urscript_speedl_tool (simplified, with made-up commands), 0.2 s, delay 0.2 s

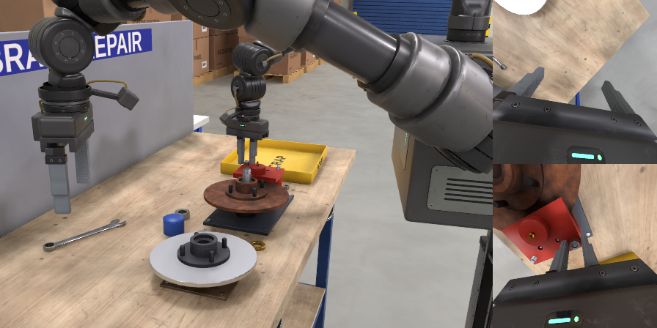R 12 434 1366, 0 100 0, -86 0 50, 25. L -247 273 700, 0 100 0, 7 0 -100, 110. Base. Camera 544, 1 31 95, 100 -3 0

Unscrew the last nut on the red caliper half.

right: speedl(in_tool([0.000, 0.003, 0.000, -0.02, 0.00, 2.00]), a=5)
right: rq_move(197)
left: speedl(in_tool([0.000, 0.000, 0.000, 0.00, 0.00, 0.00]), a=5)
left: rq_move(0)
set_base([0.000, 0.000, 0.00])
